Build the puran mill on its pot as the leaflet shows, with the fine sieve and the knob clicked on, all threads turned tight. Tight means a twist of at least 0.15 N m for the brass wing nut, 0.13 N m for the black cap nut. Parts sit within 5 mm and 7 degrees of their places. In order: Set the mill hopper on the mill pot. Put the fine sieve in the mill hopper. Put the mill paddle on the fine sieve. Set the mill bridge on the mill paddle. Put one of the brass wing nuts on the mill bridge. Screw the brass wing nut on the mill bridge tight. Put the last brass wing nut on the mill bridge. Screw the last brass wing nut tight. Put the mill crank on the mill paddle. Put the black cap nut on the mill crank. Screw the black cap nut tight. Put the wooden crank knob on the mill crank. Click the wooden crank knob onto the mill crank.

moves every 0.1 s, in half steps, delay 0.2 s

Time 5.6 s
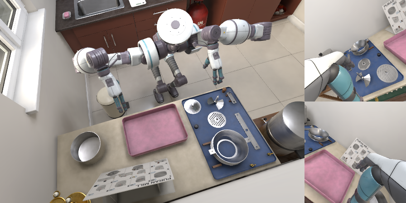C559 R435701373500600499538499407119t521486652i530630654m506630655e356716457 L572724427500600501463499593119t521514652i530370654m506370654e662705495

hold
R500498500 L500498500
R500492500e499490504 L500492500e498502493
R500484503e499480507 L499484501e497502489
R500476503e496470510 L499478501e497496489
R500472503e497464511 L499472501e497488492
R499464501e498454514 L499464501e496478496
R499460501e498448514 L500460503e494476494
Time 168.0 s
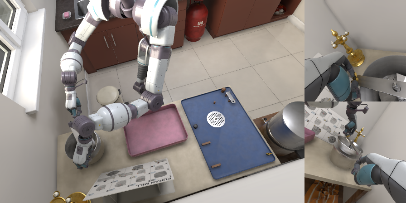C559 R347754381499597474496474403000t545596617i540636650m508550580e325725531 L389740301503600500558499582004t524459633i526424636m509446593e482735386

L496500496504616504500i500502499
L497500497503614503500
L496500499503614503500i500502499e469426440
L496498499504618501500
L494498500503620500500i500502500
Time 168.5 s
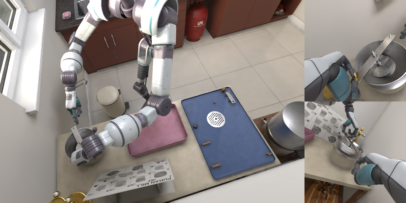C559 R347754381499597474496474403000t545596617i540636650m508550580e326725531 L388740300501600499600499505003t524458633i526424635m509446593e487720370

L497498500503618500500
L499496501503600500500
L500488500503526500500
L500482497501446499500
L507478496500398500500
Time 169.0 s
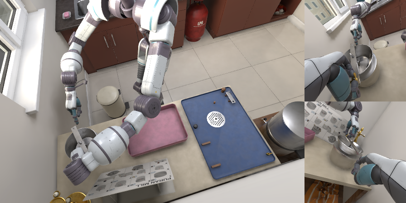C559 R347754381499597474496474403000t545596617i540636650m508550580e326725531 L387740300499600500563500423003t524459633i526425636m509446593e471700360

L506472497499386501500i500500499e579596545
L504478498499384501500i500499500e566590552
L500488500500384503500e549582555
L500492500497386503500e532572556
L503496503497386503500e510564556
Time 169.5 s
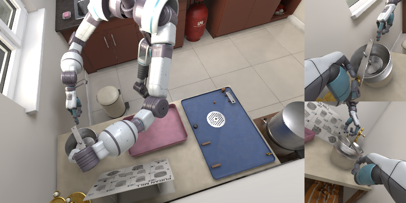C559 R347754381499597474496474403000t545596617i540636650m508550580e325725531 L388735300502600501600498499003t524458633i527426635m509446593e487720370

L503496503496384502500
L502496504496380502500
L499498504497376500500
L499498504497374500500
L499496504497374497500
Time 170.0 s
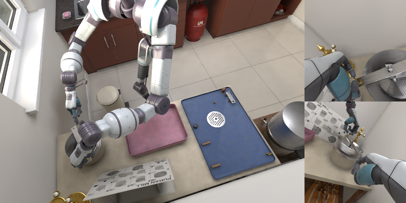C559 R347754381499597474496474403000t545596617i540636650m508550580e325725531 L389735300500600502554499584003t524458633i527425635m509446593e481733383

L499496504496374496500
L497496506496382496500
L497496506496404496500
L497496503497424497500
L500494500499436499500e400464535
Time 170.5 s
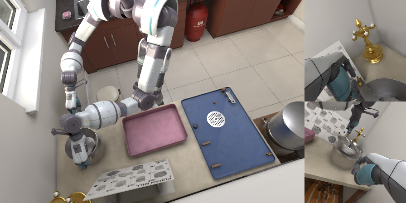C559 R347754381499597474496474403000t545596617i540636650m508550580e325725531 L389735301499600501448499585003t524458633i527425635m509446593e455729391

L499496501500444497500e388464554
L494500506500466497500
L496502504498486496500e468488516
hold
L501498499
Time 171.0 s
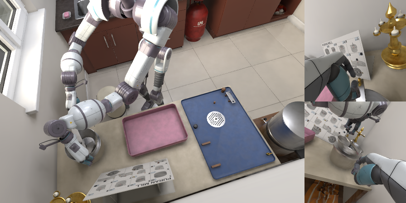C559 R346755381499597474496474403000t545596617i540636650m508550580e325725531 L388735302499600501420499560003t524458633i527425635m509446593e437723398

hold
hold
L502510507
L506522511e513516507
L506530508e520518502
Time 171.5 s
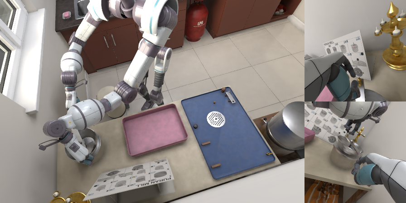C559 R347754381499597474496474403000t545596617i540636650m508550580e325725531 L389735301500600500420500559003t524458633i527425635m509446593e436723399

L503526503500506500500e528516491
L503524497500536500500t499502502e573532473
L503522494501570499500t499504504e605550471
L505520491501596499500t500506505e617556479
L504520493503612500500t501507506e617554487
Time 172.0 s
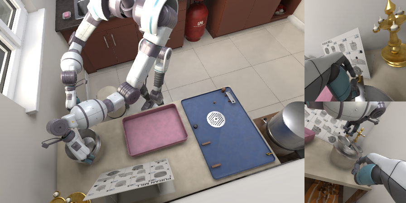C559 R347754381499597474496474404000t545596617i540636650m508550580e326725531 L389738303500600499430501571000t524454629i527425635m509446593e449729395

L503520491503622500500t501508507e624544483
L500522492503626500500t501509507e621528475
L498522490504626501500t502509508e614510465
L497524492503626503500t502510509
L497524492503624503500t502510509
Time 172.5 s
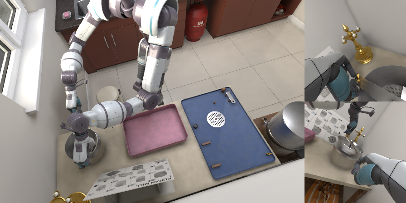C559 R347754381499597474496474404000t545596617i540636650m508550580e325725531 L389737301502600500533500595000t523455629i527425635m509446593e477736388

L496524493504620501500t503511510
L494526494504616501500
L493528496504614501500t503511510e503446448
L494530497504614501500t504511510e476438450
L493530499506616500500e452426449
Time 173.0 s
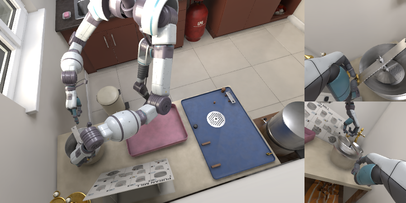C559 R347754381499597474496474404000t545596617i540636650m508550580e326725531 L388737300502600498595499530002t523457631i526424636m509446593e488724373

L494530500506618500500i500501499e434414448
L494532503506618497500t504511509
L496532502506614497500i500502499
L499526501504552498500
L500518500503466500500t504510509
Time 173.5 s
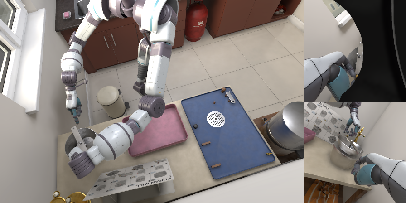C559 R347754381498597474496474403000t545596617i540636650m508550580e326725531 L387736300500600498576499435004t523459632i526424635m509446593e472700360

L506512497503406500500t503509508i500500501
L510504496503388503500i500499500
L508502497503386503500t504507506
L507502498500386503500t502507505
L503498500499386504500t499498498e538576559
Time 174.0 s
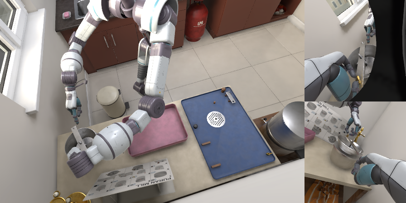C559 R347754381499597474496474403000t545596617i540636650m508550580e325725531 L387735300501600500596499473006t526461637i527425635m509446593e484715366

L504494501497384503500t497493494
L503498503497384503500t497492493
L503500503499382501500
L502502504497378500500
L500500503496374499500
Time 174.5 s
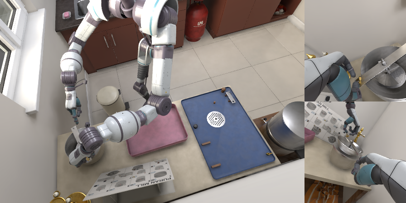C559 R347754381499597474496474404000t545596617i540636650m508550580e325725531 L388734300500600501575499566004t525460634i527425635m509446593e486730380

L499500504496374499500
L499498504497374497500
L499500507497376497500
L497498506498396496500
L499500504498420496500
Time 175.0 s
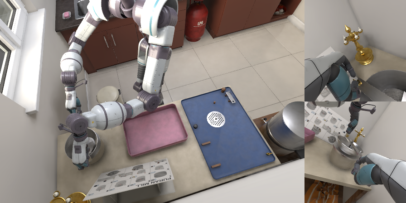C559 R347754381498597474496474403000t545596617i540636650m508550580e325725531 L389735301498600501476498597003t524459633i527425635m509446593e461731390

L500498500498434496500e407466528
L500498500498440496500e387466552
L496500504498458496500e409472549
hold
L501502501
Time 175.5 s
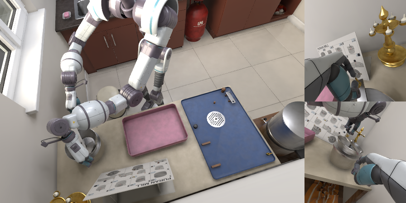C559 R347754380499597474496474403000t545596617i540636650m508550580e325725531 L388734301499600501421499561003t524459633i527425635m509446593e437723398

hold
L501502499500500500500
L500500500500514500500e521512492
L503502503500550500500e583540471
L510506507501584499500e622560467
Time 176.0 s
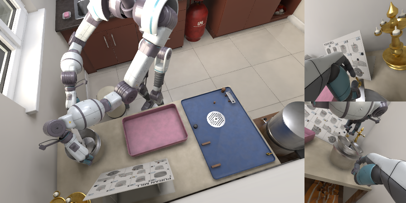C559 R347754380499597474496474403000t545596617i540636650m508550580e325725531 L389735301500600500420500560003t524459633i527425635m509446593e437723398

L513506504503604500500e628560476
L506502500503612503500e617548485
L503502497503616503500
L500504497501610501500
L500512497500572503500e576510481
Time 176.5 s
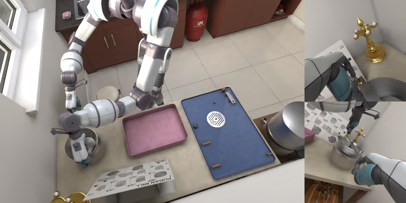C559 R347754380499597474496474404000t545596617i540636650m508550580e325725531 L390735302501600500486500599003t524459633i527425635m509446593e466735392

L501522499e549504489
L500528500502506504500e532504492
L500526500501508501500e531502491
L500522497501542501500e549496480
L500514494503580500500i500499503
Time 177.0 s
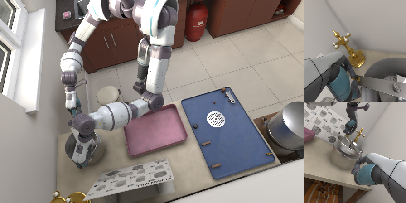C559 R347754381499597474496474403000t545596617i540636650m508550580e325725531 L389739302501600499529500596003t524459633i527426633m509446593e479736388

L501514493503602500500i499499503
L500514494503608500500
L497514494503610500500i499498504
L496516496503610500500
L496516499503610500500i499496505e480440448
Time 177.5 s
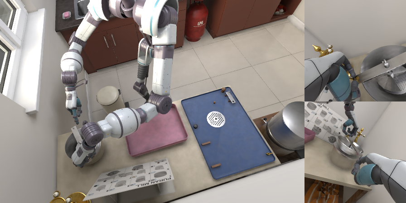C559 R347754381499597474496474403000t545596617i540636650m508550580e326725531 L389739301501600499585500552002t524458633i527427633m509446593e492727376

L496516499504608498500e456434450
L496516499503608497500i498494506e437424451
L497516500503610497500
L497514500501610499500i498493507
L499514501501596499500i498492507
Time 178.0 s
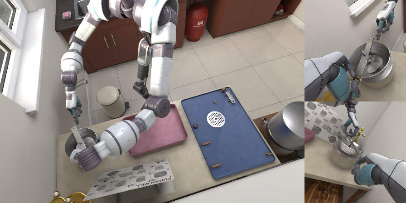C559 R347754381499597474496474403000t545596617i540636650m508550580e326725531 L387739300500600500592500462001t524458633i527428633m509446593e481709363

L500506500500524497500i498491507
L501500499500444497500
L507492496499396499500i500497501
L507474496499386501500i500501499
L506478500499384504500i501504496
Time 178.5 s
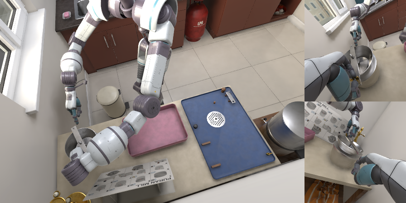C559 R346755381499597474496474403000t545596617i540636650m508550580e325725531 L387739300501600500582499443005t524458633i525420640m509446593e480708362

L501488501499384504500i501504496
L501494501497386503500e534570554
L504496498499386501500i501503498
L504498501499384501500i500501499
L503500503497380500500
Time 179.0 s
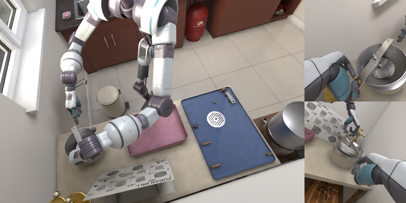C559 R347754381499597474496474404000t545596617i540636650m508550580e325725531 L388735300501600501588499547003t524458633i527425635m509446593e491725374

L500498503496376499500i499500500
L499498504496374499500i500500501
L499498504496374499500
L500498506497374497500
L499498504497382497500
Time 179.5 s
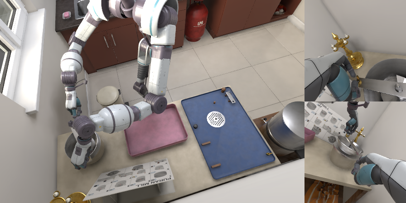C559 R347754381499597474496474403000t545596617i540636650m508550580e325725531 L389735300499600502513498599003t524458633i527425635m509446593e474732385

L499496504497402497500
L497496503498422496500e399470528
L499496501498434496500e381470552
L496500504498444496500e381470564
L496500507498466496500
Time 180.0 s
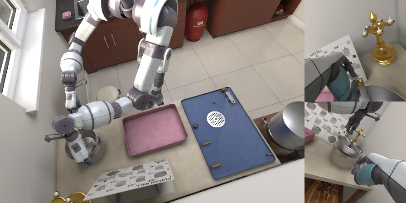C559 R347754380499597474496474403000t545596617i540636650m508550580e325725531 L389735301498600501433498574003t524458633i527425636m509446593e446726393

L499502504
L504502498
hold
hold
hold
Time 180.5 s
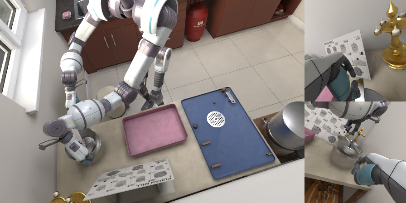C559 R347754380499597474496474403000t545596617i540636650m508550580e325725531 L389735301500600500419500559003t524458633i527425636m509446593e437723398

L500512506
L504522510
L506530508
L503524503500506500500e524516495
L500514497500536500500e574528469
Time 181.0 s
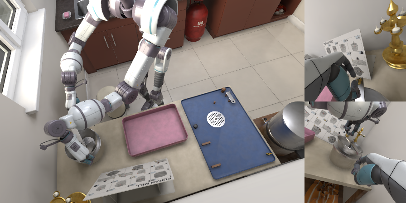C559 R347754381499597474496474403000t545596617i540636650m508550580e325725531 L389738303500600500419500559003t524458633i527425636m509446593e438725399

L501508496500572500500e607544464
L504504496503598500500e615550477
L503502497503612500500
L500500494501622501500e618536480
L498502496501626501500
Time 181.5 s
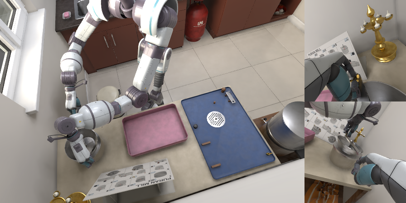C559 R347754380499597474496474403000t545596617i540636650m508550580e325725531 L389741302501600500459500591003t524458633i527425636m509446593e460734394

L498502493503626503500
L497502494503626503500
L497502494504624504500i500501499
L497500497504620504500t499500500
L496500496504616504500
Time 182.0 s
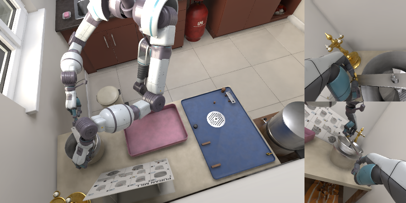C559 R347754381499597474496474403000t545596617i540636650m508550580e325725531 L389741301503600499561499579004t524459633i527424636m509446593e485734383

L497500497503614503500i500502499
L496500499503614503500
L496498499504616501500
L494498500504618501500t500499500i500502500
L496498502503618500500
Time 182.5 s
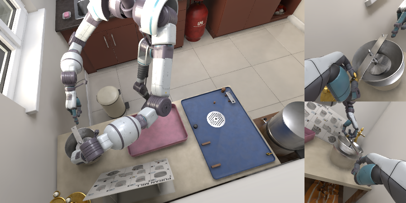C559 R347754381499597474496474403000t545596617i540636650m508550580e325725531 L387741300501600499598498481004t524459633i527425635m509446593e485717368

L496498502503614500500
L499492499503552500500
L500484497501468499500
L506482497500408500500t500499499e573584531
L507474498499388501500i499500500e580596543
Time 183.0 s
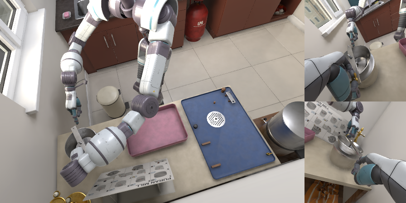C559 R346755381499597474496474403000t545596617i540636650m508550580e325725531 L386740300500600500568500427003t524459634i527425635m509446593e474702360

L506476500500386503500i500499500e572590549
L501484501500386503500t500501500e556580551
L500492500497386503500e537574554
L501494501497386503500e515566556
L503496503497386503500
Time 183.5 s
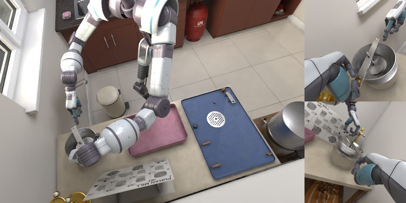C559 R347754381499597474496474403000t545596617i540636650m508550580e325725531 L388735300501600501597498523003t524458633i527425635m509446593e489723372

L502496504496382502500
L500498503497378500500
L497498506497376500500
L499498504497374497500
L497498506498374496500
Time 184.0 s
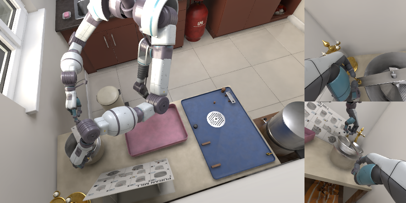C559 R347754381499597474496474403000t545596617i540636650m508550580e325725531 L389735300499600502540499592003t524459633i527425635m509446593e479734385

L497496506498378496500
L497496506496398496500
L496496504497420494500
L499496501498436496500e410466525
L497494500500442497500e389464549
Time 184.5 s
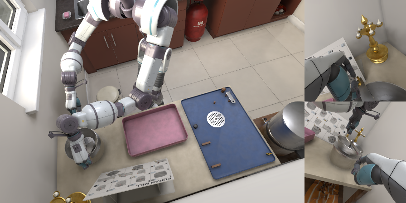C559 R347754381499597474496474403000t545596617i540636650m508550580e325725531 L389735301498600500445499584003t524459633i527425635m509446593e453728391

L494500506500458497500e409472549
L493500507e453482527
L499502504498494496500e487496507
L503500500
hold
